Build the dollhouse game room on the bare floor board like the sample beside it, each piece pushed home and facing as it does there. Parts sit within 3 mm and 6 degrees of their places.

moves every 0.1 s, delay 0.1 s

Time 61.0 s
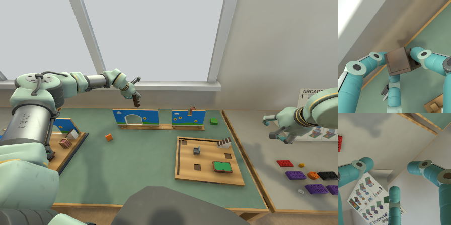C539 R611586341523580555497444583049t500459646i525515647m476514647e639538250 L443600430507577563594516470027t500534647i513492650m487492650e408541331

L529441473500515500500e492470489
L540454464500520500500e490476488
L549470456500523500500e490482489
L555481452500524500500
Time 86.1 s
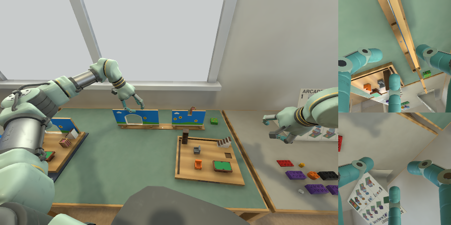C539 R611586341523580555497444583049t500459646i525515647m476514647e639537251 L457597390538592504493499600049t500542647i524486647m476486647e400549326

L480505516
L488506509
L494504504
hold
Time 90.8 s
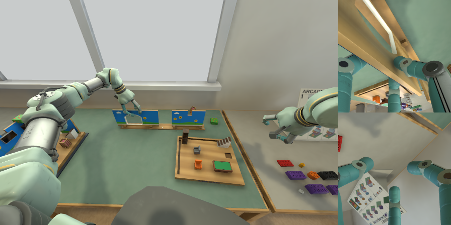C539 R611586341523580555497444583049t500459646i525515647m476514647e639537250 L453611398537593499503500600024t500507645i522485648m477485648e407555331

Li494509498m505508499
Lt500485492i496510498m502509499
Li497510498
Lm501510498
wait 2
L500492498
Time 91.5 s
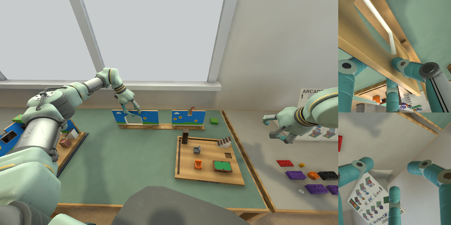C539 R611586341523580555497444583049t500459646i525515647m476514647e639537251 L453611398537593499503500600020t500504645i520484649m480484649e408555331

L500484498
L500476498
L500473499
L500478498
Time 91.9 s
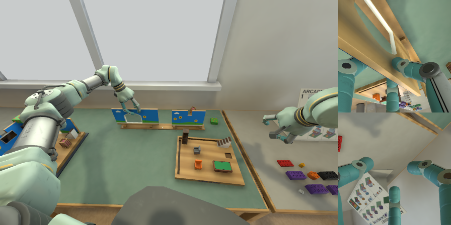C539 R611586341523580555497444583049t500459646i525515647m476514647e639537250 L453608397537593499503500600020t500503645i520484649m480484649e407553331

hold
hold
hold
hold
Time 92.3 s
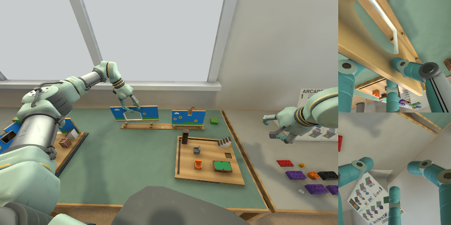C539 R611586341523580555497444583049t500459646i525515647m476514647e639537250 L452604397537593499503500600020t500503645i520484649m480484649e407551331

L500485499
L500472499499501500500
L501453499498502500500
L504442498497503500500
L513435495497503500500
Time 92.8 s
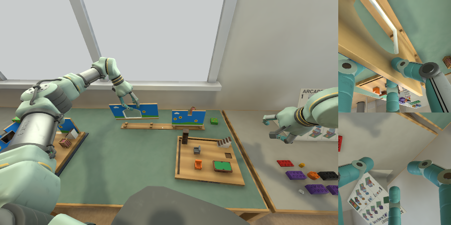C539 R611586341523580555497444583049t500459646i525515647m476514647e639537250 L452598397537593498504501600020t500503645i520484649m480484649e408548331

L525436491497503500500
L541449486497503500500
L555466481496503500500
L566485478496503501500
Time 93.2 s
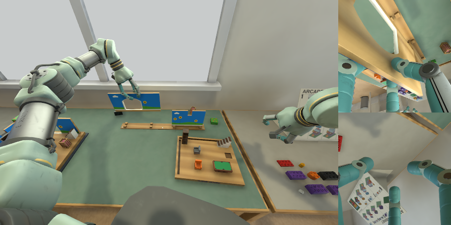C539 R611586341523580555497444583049t500459646i525515647m476514647e639537250 L458579396537593494507504600020t500503645i520484649m480484649e414537333

L571498477496503501500
L572508476496503500500
L572513476496503500500
L571517476496503500500
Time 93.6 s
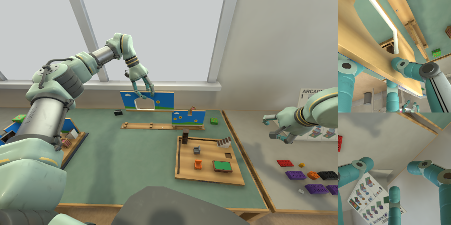C539 R611586341523580555497444583049t500459646i525515647m476514647e639537250 L478577390536593489510508599020t500503645i520484649m480484649e422536336

L570519477497503500500
L570521477497503500500
L570522477497503500500
L570522477497503500500
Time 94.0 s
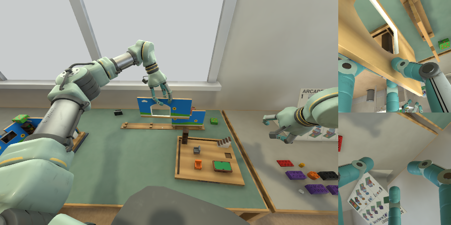C539 R611586341523580555497444583049t500459646i525515647m476514647e638537250 L500583383535592484513512598020t500503645i520484649m480484649e433540340

L569522477497502500500
L568523477
L568523477
L566524478
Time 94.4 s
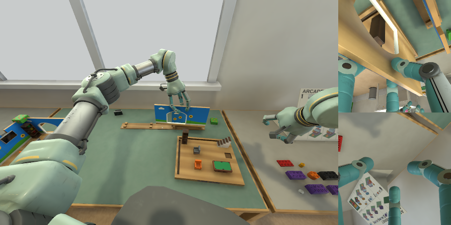C539 R611586341523580555497444583049t500459646i525515647m476514647e638537250 L522590376534592480516515598020t500503645i520484649m480484649e448545342

L563523479
L557522481
L549521483
L536521486
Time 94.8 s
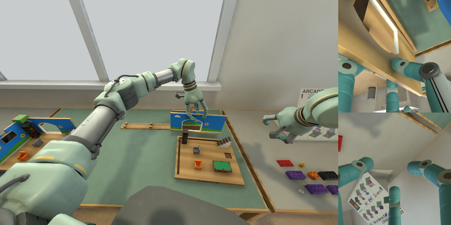C539 R611586341523580555497444583049t500459646i525515647m476514647e638537250 L542598370534592480516516597020t500503645i520484649m480484649e463549341

L524521490
L512515494
hold
hold
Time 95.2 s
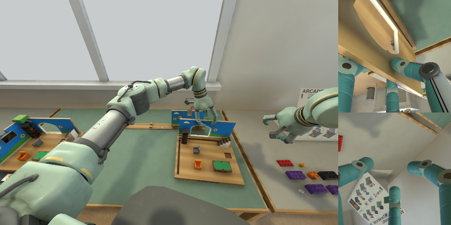C539 R611586341523580555497444583049t500459646i525515647m476514647e638537250 L552605366534592480516516597020t500503645i520484649m480484649e472554340

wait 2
L499498499
L499499499
L498501499499501500500
L497503499
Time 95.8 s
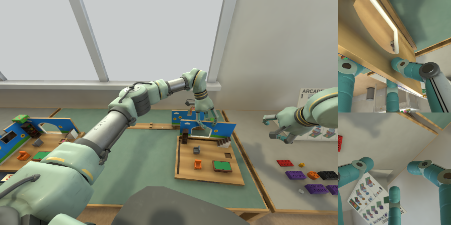C539 R611586341523580555497444583049t500459646i525515647m476514647e638537250 L552606366534592480516516598020t500503645i520484649m480484649e472554340

L497505499
L498505499499501500500
L498505499
L499504499
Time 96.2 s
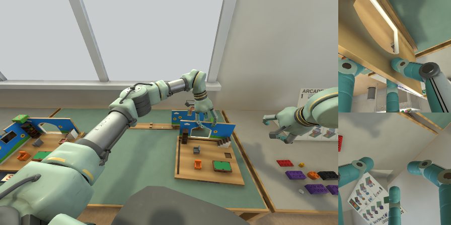C539 R611586341523580555497444583049t500459646i525515647m476514647e638537250 L552607366534592479517517597020t500503645i520484649m480484649e473555340

L498504499
L498503499
hold
hold
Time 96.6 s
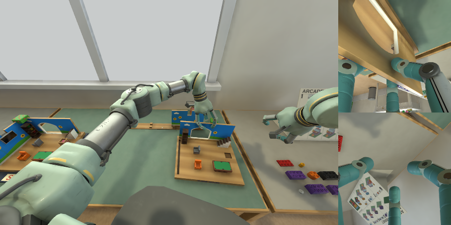C539 R611586341523580555497444583049t500459646i525515647m476514647e638537250 L552609367534591478517517597020t500503645i520484649m480484649e473556339

hold
hold
L499503498
L499506498
L499509498
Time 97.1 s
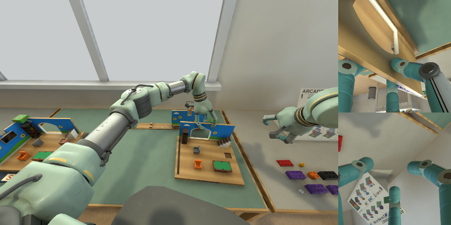C539 R611586341523580555497444583049t500459646i525515647m476514647e638537251 L552609367534591478517517597020t500503644i520484649m480484649e473556339

L499510499
L499510499
L499510499
hold
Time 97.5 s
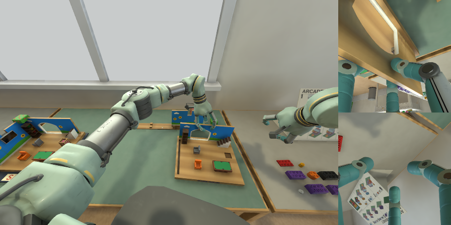C539 R611586341523580555497444583049t500459646i525515647m476514647e638537251 L552612367534591478517517597020t500502644i519483649m480483649e474558339

hold
hold
Lt500502501i510494500m490494500
Lt500504502i512493501m488493501
Lt500505503i513494502m486493502
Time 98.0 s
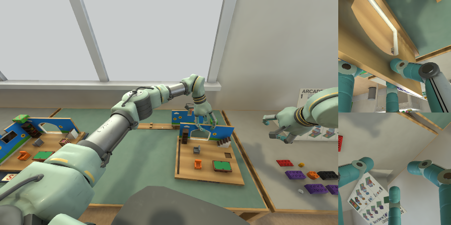C539 R611586341523580555497444583049t500459646i525515647m476514647e638538251 L552612367534591478517517597022t500501644i520482649m479482649e474558340

Lt500504502i515493501m486493500
Lt500501500i515494500m488493499
L498498498t500498499i512494499m493496499
Li507498498m496500499
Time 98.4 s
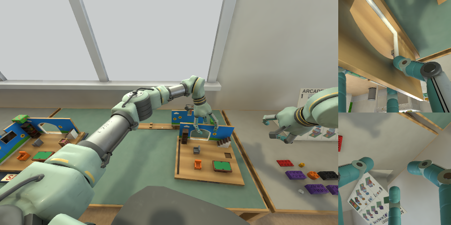C539 R611586341523580555497444583049t500459646i525515647m476514647e638537250 L552614366534591478517517597050t500507646i537473650m462473650e473559339

Lt500498499i502501497m498502498
Li500503498
Lm499501499
hold
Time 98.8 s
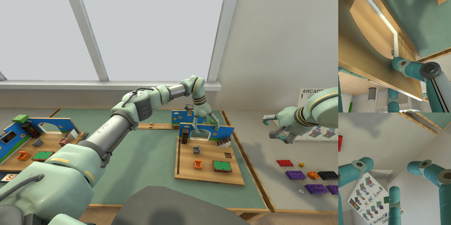C539 R611586341523580555497444583049t500459646i525515647m476514647e638537250 L552614366534591478517517597054t500504645i543473648m458473648e473559339

hold
hold
hold
L497499499
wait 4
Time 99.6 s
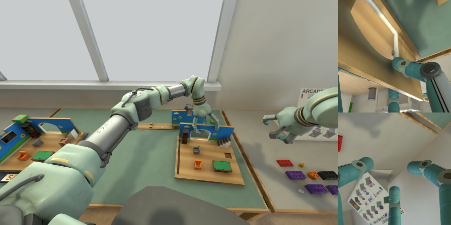C539 R611586341523580555497444583049t500459646i525515647m476514647e638537251 L552614367534591478517517597054t500504645i543473648m458474648e473559339

L498499500
L497498502
L496491502
L494481502
L491467501
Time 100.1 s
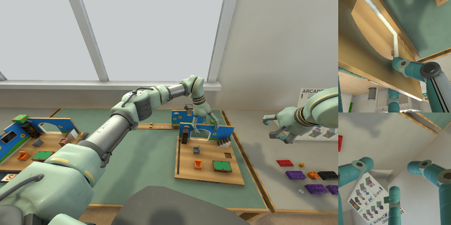C539 R611586341523580555497444583049t500459646i525515647m476514647e638537251 L551613367534591478517517597054t500504645i543473648m458474648e473559339

L488457501501500499500
L482453506505498498500i500501500m499501500
L475457514509496496500i501501499m499501499
L466469528512493495500
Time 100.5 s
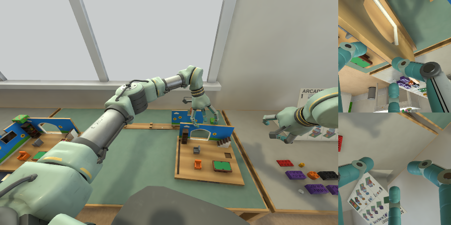C539 R611586341522580555497444583049t500459646i525515647m476514647e638537251 L548601369535592480516515598054t500504645i543474648m457474648e470552340

L459481539514492495500
L455492546512492496500
L456497547509493498500
L460499544504494501500
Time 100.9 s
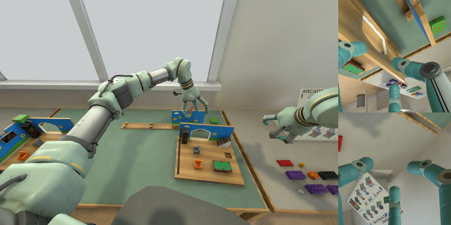C539 R611586341523580555497444583049t500459646i525515647m476514647e638537251 L537596381540591496509501600054t500504645i544474647m457475647e457549342

L466501539501495503500
L474505530
L483508521499498502500
L490507511
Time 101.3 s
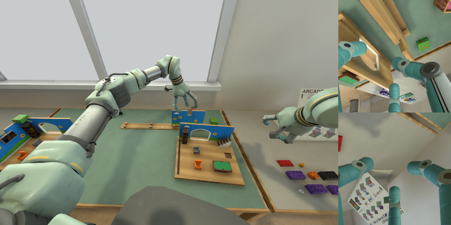C539 R611586341523580555497444583049t500459646i525515647m476514647e638537250 L527596393539592499504499600054t500504645i544474647m457475647e455548342

L495504505500499501500
hold
L498499499
hold
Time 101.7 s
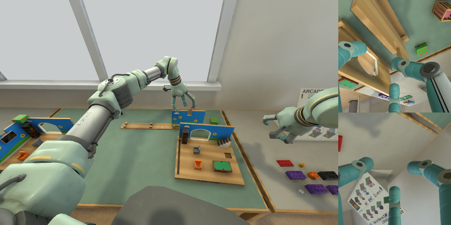C539 R611586341523580555497444583049t500459646i525515647m476514647e638537250 L525598395538593499503500600054t500504645i544474647m457475647e456548342

hold
Lt500512502i492505500m509506500
Lt500515502i487508500m512508500
hold
hold
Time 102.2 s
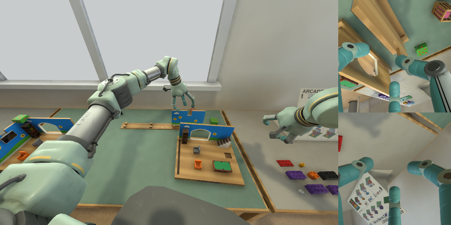C539 R611586341523580555497444583049t500459646i525515647m476514647e638537250 L525598395538593499503500600051t500513646i538478647m463479647e456548342

hold
hold
Lm501500500
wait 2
L501507498
L503515498
